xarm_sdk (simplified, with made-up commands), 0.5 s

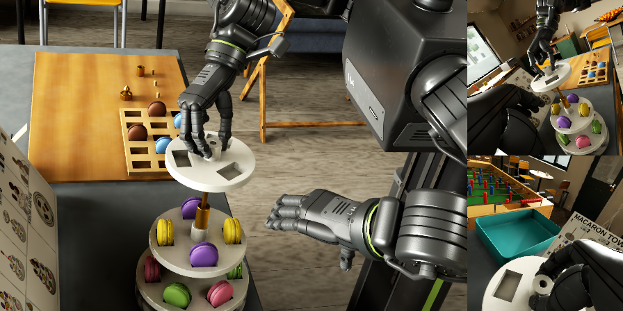R 435 190 302, -19 35 -92, 89 46 -1, 18, tips 13 23 104, 20 53 106, 5 55 106, -9 36 47, -18 35 43. L 336 377 298, -3 -36 -93, -66 71 -25, 81, tips 13 10 103, 18 -89 104, 3 -90 105, -11 -90 102, -24 -88 86. Base. Camera 616 906 804, -24 -79 -57, -97 19 14
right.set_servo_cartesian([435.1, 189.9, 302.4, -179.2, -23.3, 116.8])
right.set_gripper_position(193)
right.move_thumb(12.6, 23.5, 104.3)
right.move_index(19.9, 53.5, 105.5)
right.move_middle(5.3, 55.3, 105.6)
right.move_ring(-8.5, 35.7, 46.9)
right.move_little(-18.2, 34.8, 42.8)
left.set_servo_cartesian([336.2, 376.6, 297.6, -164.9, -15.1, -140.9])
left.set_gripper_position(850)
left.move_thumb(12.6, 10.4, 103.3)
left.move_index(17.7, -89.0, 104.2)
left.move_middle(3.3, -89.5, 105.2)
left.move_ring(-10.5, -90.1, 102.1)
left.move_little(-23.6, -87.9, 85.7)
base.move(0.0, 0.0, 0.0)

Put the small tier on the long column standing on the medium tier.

right.set_servo_cartesian([435.5, 189.4, 288.3, -179.2, -23.3, 116.9])
right.set_gripper_position(36)
right.move_thumb(13.9, 34.9, 101.3)
right.move_index(19.1, 48.2, 104.1)
right.move_middle(5.7, 49.8, 103.8)
right.move_ring(-8.7, 35.9, 46.6)
right.move_little(-17.9, 34.8, 42.8)
left.set_servo_cartesian([336.3, 375.9, 297.8, -165.0, -15.0, -140.9])
base.move(0.1, 0.1, 0.0)
